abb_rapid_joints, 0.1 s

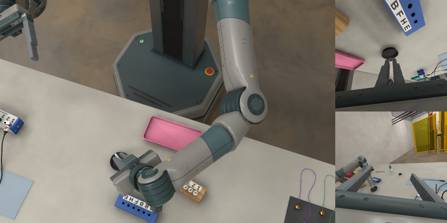R joints 28 27 -8 134 -125 62 25, 617 -119 229, 70 71 -7, 63 -67 -39, 128. L joints 66 37 -48 69 -76 101 96, 667 223 53, -22 -62 -75, 91 -40 6, 11. Torso joints 634. Camera 885 521 1102, -36 -22 -91, -48 88 -2
T_ROB_R: MoveAbsJ [28.2,26.6,-7.8,133.8,-124.8,61.6,24.6], vmax, fine, tool0;
T_ROB_R: g_MoveTo 128.0;
T_ROB_L: MoveAbsJ [65.6,36.6,-48.0,69.3,-76.4,101.1,96.4], vmax, fine, tool0;
T_ROB_L: g_MoveTo 10.9;
Set_torso [634.0];

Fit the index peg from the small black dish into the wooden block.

T_ROB_L: MoveAbsJ [66.7,40.0,-47.3,78.5,-79.6,99.1,93.2], vmax, fine, tool0;
T_ROB_L: g_MoveTo 8.0;
